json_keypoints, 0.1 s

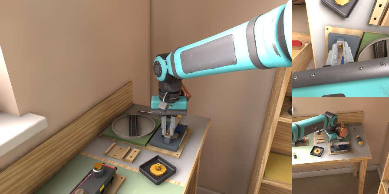R 509 -406 75, 0 0 -100, 95 31 0, 15. Camera 338 214 494, 34 -84 -42, -93 -37 -1
{"arm": {"points": [508.8, -406.3, 195.3, 492.6, -411.6, 75.3, 525.4, -401.0, 75.4]}}

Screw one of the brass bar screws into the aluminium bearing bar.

{"arm": {"points": [509.1, -406.5, 195.0, 498.7, -419.9, 75.0, 519.4, -392.4, 75.1]}}
